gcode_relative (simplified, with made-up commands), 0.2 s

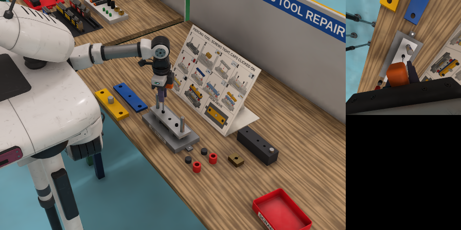R 641 175 145, 1 0 -100, 78 63 1, 21. Base. Camera -26 -871 1140, 42 62 -66, 82 -57 -1

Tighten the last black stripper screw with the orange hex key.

G91 G1 X-0.7 Y0.2 Z-0.1 A0.1 B0.1 C-24.3 S0.0
